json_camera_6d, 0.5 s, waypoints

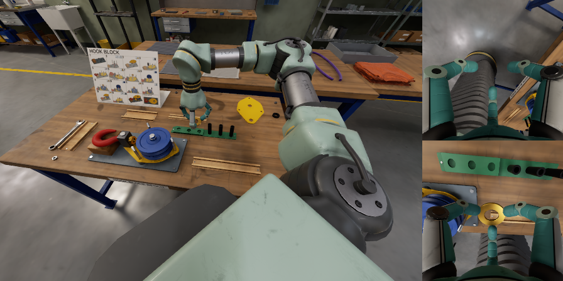R -63 -78 584, 0 64 77, 83 43 -36, 42, tips 0 -31 134, 24 14 132, -25 14 133. L -562 205 226, 0 64 77, -67 -57 47, 57, tips 0 36 138, 32 -18 138, -32 -18 138. Base. Head -37 50. Camera 1361, 0 -64 -77
{"right": {"position": [-0.063, -0.078, 0.584], "rotation": [0.559, -0.636, 0.532, 0.829, 0.429, -0.357], "gripper": 0.042, "thumb": [0.000, -0.031, 0.134], "index": [0.024, 0.014, 0.132], "middle": [-0.025, 0.014, 0.133]}, "left": {"position": [-0.562, 0.205, 0.226], "rotation": [-0.739, 0.518, -0.431, -0.674, -0.567, 0.474], "gripper": 0.057, "thumb": [0.000, 0.036, 0.138], "index": [0.032, -0.018, 0.138], "middle": [-0.032, -0.018, 0.138]}, "base": [0.000, 0.000, 0.000], "head": [-0.646, 0.871]}

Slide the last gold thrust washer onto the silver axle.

{"right": {"position": [-0.197, -0.046, 0.555], "rotation": [0.442, -0.687, 0.577, 0.897, 0.341, -0.281], "gripper": 0.027, "thumb": [0.000, -0.015, 0.125], "index": [0.005, 0.002, 0.120], "middle": [-0.005, 0.003, 0.120]}, "left": {"position": [-0.562, 0.205, 0.225], "rotation": [-0.739, 0.518, -0.431, -0.674, -0.567, 0.474], "gripper": 0.057, "thumb": [0.000, 0.036, 0.138], "index": [0.032, -0.018, 0.138], "middle": [-0.032, -0.018, 0.138]}, "base": [0.000, 0.000, 0.000], "head": [-0.645, 0.871]}
